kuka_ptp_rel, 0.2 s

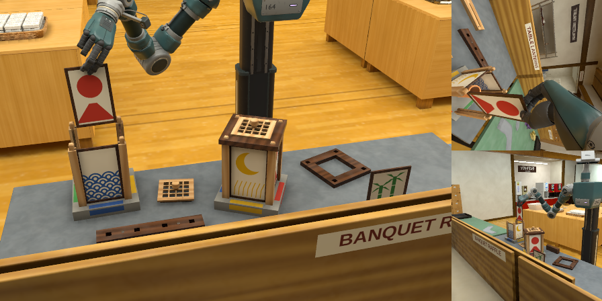R joints -9 39 60 123 40 -90 -44, 334 -585 367, 10 -61 -79, 99 9 6, 0, tips 15 38 124, 24 54 125, 6 53 125, -10 43 56, -22 42 51. Torso joints 789. Base. Camera 1522 -503 800, -83 20 -51, 23 97 0

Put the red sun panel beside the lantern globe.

PTP_REL {A1 -0.34, A2 -0.78, A3 -0.13, A4 -0.03, A5 -0.31, A6 0.77, A7 -0.38}
GRIP(0.0)
